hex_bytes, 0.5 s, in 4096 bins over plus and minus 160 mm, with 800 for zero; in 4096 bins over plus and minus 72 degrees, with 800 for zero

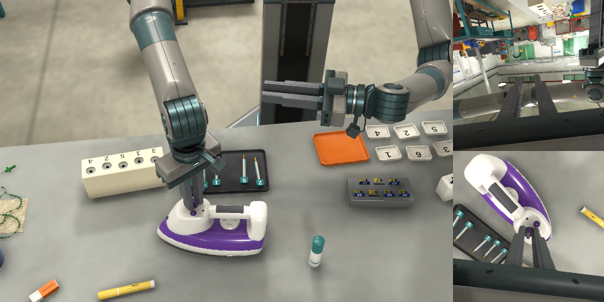R -93 926 658, -1 100 1, -79 0 -61, 15. L 74 773 837, -98 1 18, -18 0 -98, 24. Camera 1916, -2 76 65, 100 2 0

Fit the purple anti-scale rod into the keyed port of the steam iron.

7F48027788017FF807E408007FF802800800800D0A
